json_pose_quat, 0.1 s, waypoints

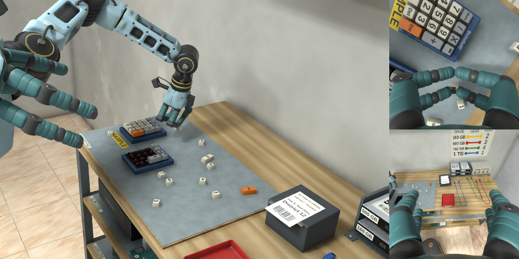R 430 -33 464, 48 74 -48, 84 -55 -1, 112, tips 19 -66 131, 19 66 131, -19 66 131, -19 -66 131. L 168 648 54, -19 1 -98, -2 100 1, 0, tips 19 8 108, 19 -7 108, -19 -11 109, -19 11 109. Base. Camera 805 -400 705, -41 78 -48, 87 49 5
{"right": {"position": [0.430, -0.033, 0.464], "rotation": [0.246, -0.757, -0.407, -0.449], "gripper": 0.112, "thumb": [0.019, -0.066, 0.131], "index": [0.019, 0.066, 0.131], "middle": [-0.019, 0.066, 0.131], "ring": [-0.019, -0.066, 0.131]}, "left": {"position": [0.168, 0.648, 0.054], "rotation": [0.095, 0.010, -0.995, -0.005], "gripper": 0.000, "thumb": [0.019, 0.008, 0.108], "index": [0.019, -0.007, 0.108], "middle": [-0.019, -0.011, 0.109], "ring": [-0.019, 0.011, 0.109]}, "base": [0.000, 0.000, 0.000]}

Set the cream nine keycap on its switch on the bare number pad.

{"left": {"position": [0.172, 0.611, 0.057], "rotation": [0.098, 0.128, -0.987, 0.011], "index": [0.019, -0.004, 0.106], "middle": [-0.019, -0.006, 0.106], "ring": [-0.019, 0.006, 0.106]}}
